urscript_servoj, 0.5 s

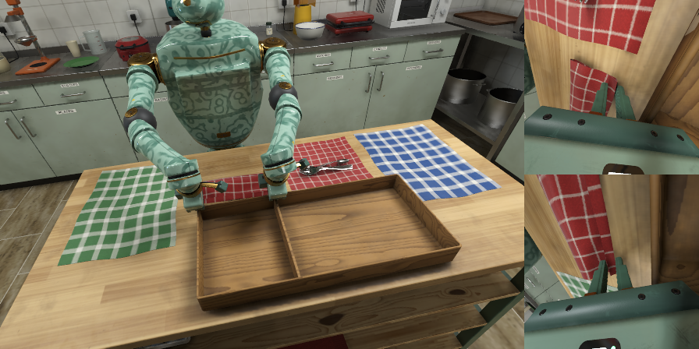R joints 91 5 -76 38 147 -146 4, 571 -113 23, -48 2 -88, 88 -2 -48, 16. L joints 94 -2 -84 21 147 -142 -12, 585 113 19, -47 0 -88, 88 -4 -47, 16. Torso joints 226. Base. Camera 1206 -14 606, -76 12 -63, 21 98 -6
servoj([1.5873, 0.0894, -1.3203, 0.6561, 2.5686, -2.5508, 0.0761]) # right
rq_move(219) # right
servoj([1.6453, -0.0435, -1.4635, 0.3619, 2.5729, -2.4723, -0.2169]) # left
rq_move(219) # left
set_torso([0.226])
set_base([0.000, 0.000, 0.0000])

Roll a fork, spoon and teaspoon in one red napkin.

servoj([1.6042, 0.1336, -1.3145, 0.7614, 2.5441, -2.5176, 0.1074]) # right
rq_move(209) # right
servoj([1.6649, 0.0554, -1.4644, 0.5818, 2.5678, -2.4293, -0.1246]) # left
rq_move(209) # left
set_base([0.000, 0.000, -0.0004])
